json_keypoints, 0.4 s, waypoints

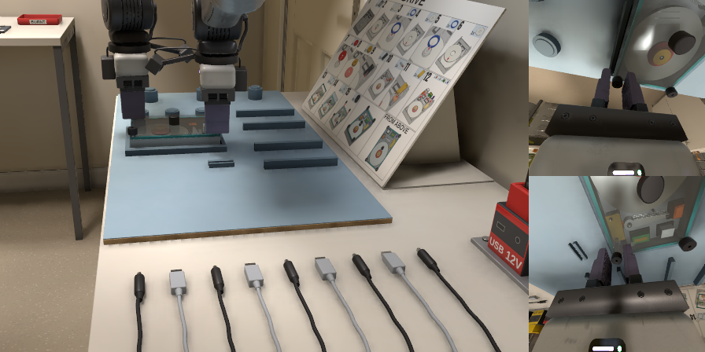R 58 22 56, 0 0 -100, -14 99 0, 22. L -96 82 56, -1 0 -100, 29 -96 0, 22. Base. Camera 144 -859 347, 0 92 -40, 100 2 3
{"right": {"points": [57.9, 21.5, 176.4, 60.8, 1.0, 56.4, 55.0, 42.3, 56.4]}, "left": {"points": [-95.4, 82.5, 176.0, -90.1, 62.1, 56.1, -102.2, 102.0, 56.0]}, "base": [0.0, 0.0, 0.000]}

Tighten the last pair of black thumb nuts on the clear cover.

{"right": {"points": [58.5, 20.8, 177.4, 76.6, 10.1, 57.5, 41.1, 32.1, 57.4]}, "left": {"points": [-96.7, 81.3, 176.7, -77.2, 73.2, 56.7, -115.9, 88.8, 56.6]}, "base": [0.1, -0.1, 0.000]}
